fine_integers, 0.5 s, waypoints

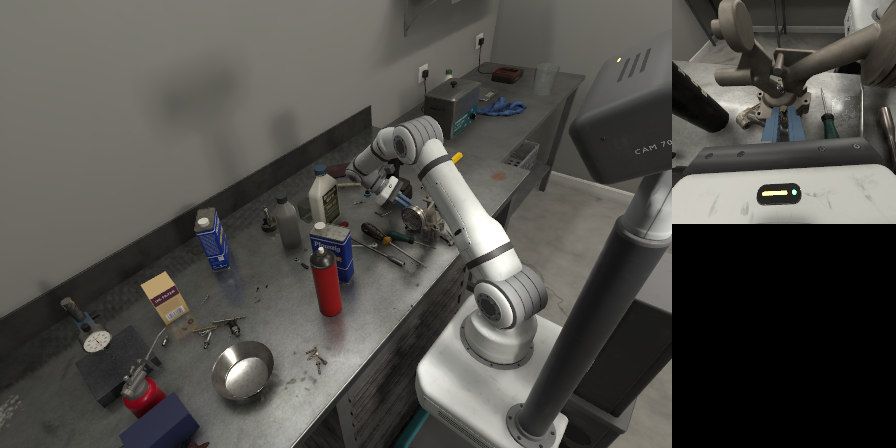R 466 -263 78, -81 -24 -53, -27 96 -2, 10. Base. Camera -51 585 853, 56 -53 -64, -74 -66 -10
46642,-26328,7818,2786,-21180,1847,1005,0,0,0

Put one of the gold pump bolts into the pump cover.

46521,-26632,7644,2753,-20901,1868,46,14,0,0
